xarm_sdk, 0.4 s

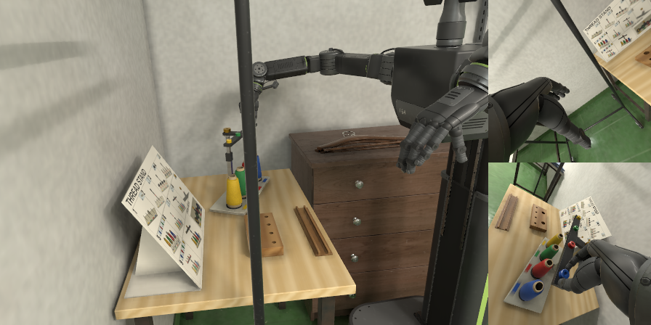R 521 -449 268, 0 1 -100, 62 79 1, 12, tips 13 22 105, 12 55 106, 5 38 56, -8 35 50, -18 34 46. L 370 421 397, 0 0 -100, -100 0 0, 81, tips 13 10 103, 18 -89 104, 3 -89 105, -11 -90 102, -24 -88 86. Base. Camera 725 894 605, -11 -93 -35, -99 14 -6
right.set_servo_cartesian([520.6, -449.1, 267.7, 179.6, -0.5, 141.9])
right.set_gripper_position(125)
right.move_thumb(12.5, 21.7, 105.0)
right.move_index(12.4, 54.8, 105.8)
right.move_middle(5.3, 37.5, 55.8)
right.move_ring(-7.9, 34.8, 50.1)
right.move_little(-17.6, 33.7, 45.6)
left.set_servo_cartesian([369.7, 421.2, 397.1, 179.9, -0.1, -90.0])
left.set_gripper_position(850)
left.move_thumb(12.6, 10.3, 103.3)
left.move_index(17.7, -89.0, 104.3)
left.move_middle(3.3, -89.5, 105.3)
left.move_ring(-10.6, -90.1, 102.1)
left.move_little(-23.7, -87.9, 85.8)
base.move(0.0, 0.0, 0.0)

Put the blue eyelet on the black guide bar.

right.set_servo_cartesian([521.5, -434.3, 309.0, 179.5, -0.4, 141.9])
right.set_gripper_position(155)
right.move_thumb(12.5, 20.3, 104.5)
right.move_index(12.2, 58.8, 105.2)
right.move_middle(5.4, 35.6, 61.3)
right.move_ring(-8.8, 34.8, 53.5)
right.move_little(-17.6, 33.6, 46.5)
left.set_servo_cartesian([369.7, 421.2, 397.2, 179.8, -0.1, -90.0])
base.move(-0.1, 0.1, 0.0)
